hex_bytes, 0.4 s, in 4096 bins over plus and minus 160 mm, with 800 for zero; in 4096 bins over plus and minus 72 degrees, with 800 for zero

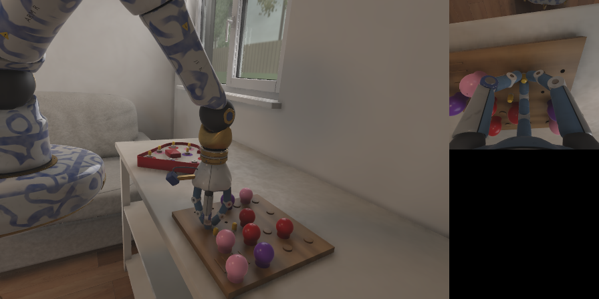R -10 320 509, 0 100 0, 10 0 99, 9, tips 0 -13 147, 11 6 147, -11 6 147. Camera 352, 2 27 96, 100 -8 0

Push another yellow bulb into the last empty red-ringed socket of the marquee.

8007FF788800800800FFF80083D7DD7B77D07D183F7DD7D4
